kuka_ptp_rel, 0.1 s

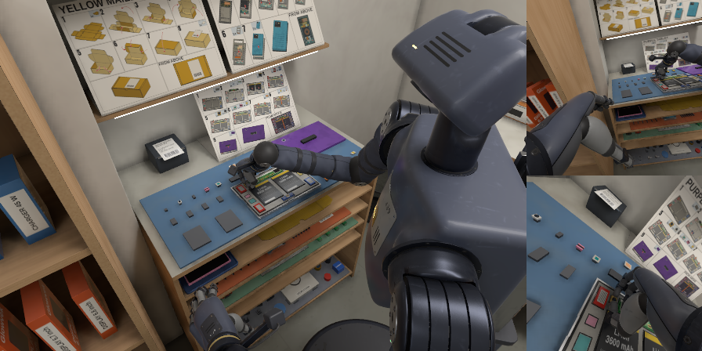R joints 10 31 -11 112 2 -94 58, 500 -353 19, 0 0 -100, 72 -69 0, 2, tips 17 34 106, 18 58 108, 6 45 62, -10 43 56, -22 42 51. L joints -4 33 5 134 71 -71 5, 391 145 145, -3 -56 -83, -84 46 -28, 96, tips 15 12 123, 21 -106 124, 4 -106 125, -13 -107 122, -28 -104 102. Torso joints 687. Camera 219 468 817, 20 -73 -66, -97 -23 -4

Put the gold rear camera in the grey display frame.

R: GRIP(4.7)
R: SET_thumb({thumb_x 1.0, thumb_y -1.0, thumb_z 0.9})
R: SET_index({index_x 0.0, index_y 1.1, index_z 0.0})
